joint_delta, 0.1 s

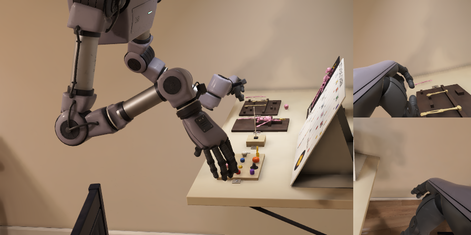R joints -20 10 136 0 -90 40, 326 -305 162, -8 23 -97, 84 -50 -19, 96, tips 15 -12 123, 26 105 124, 5 106 125, -16 106 122, -40 102 103. L joints -27 23 87 -52 -73 142, 256 585 62, 32 52 -79, 24 -85 -47, 6, tips 15 -32 109, 22 -61 110, 5 -44 74, -11 -40 66, -27 -38 59. Torso joints 690. Base. Camera 626 -1579 724, -28 91 -32, 96 25 -11

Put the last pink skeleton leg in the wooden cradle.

R500499500499500499500t500500500i500500500r500500500 L501590491671495455501t500500500i500500500m500500500r500500499l500500499 B500500500
